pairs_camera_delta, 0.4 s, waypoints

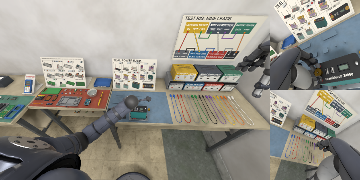R 316 -33 285, 0 70 71, 34 -67 66, 96, tips 15 -12 123, 21 106 124, 4 106 125, -13 107 122, -28 104 102. L -24 124 745, 1 70 71, 23 69 -68, 18, tips 14 -29 125, 24 -62 126, 7 -62 126, -10 -40 66, -22 -39 59. Base. Camera 740, 0 -70 -71

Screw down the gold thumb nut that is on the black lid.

R: position x=+0 y=+0 z=+0 | L: position x=+1 y=+0 z=+0 rotation rx=+0.0 ry=-4.6 rz=-3.2 grip=-18 thumb thumb_x=+3 thumb_y=-13 thumb_z=-4 index index_x=-1 index_y=+3 index_z=-2 middle middle_x=-1 middle_y=+4 middle_z=-3 ring ring_x=+0 ring_y=+0 ring_z=-3 little little_x=+1 little_y=+0 little_z=-3 | base forward=+0 left=+0 turn_left=+0.0
